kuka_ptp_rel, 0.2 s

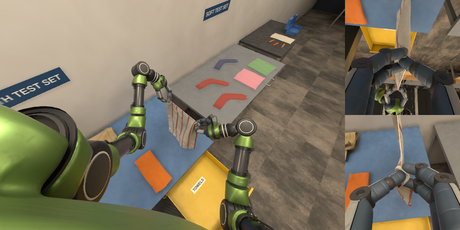R joints -8 5 117 69 -111 50, 488 21 1215, 41 70 -59, 87 -49 3, 0, tips 0 -4 141, 12 8 145, -12 4 144. L joints 17 29 93 48 -100 167, 595 238 1215, -23 -48 -85, 90 -44 0, 0, tips 0 3 142, 12 -5 144, -12 -3 144. Torso joints 828. Base. Head 20 55. Camera 102 26 1823, 54 20 -82, 34 -94 0

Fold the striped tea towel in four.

R: PTP_REL {A1 1.29, A2 0.94, A3 -1.88, A4 0.63, A5 0.19, A6 -1.80}
L: PTP_REL {A1 -1.09, A2 1.43, A3 -2.30, A4 -0.84, A5 1.25, A6 -0.26}
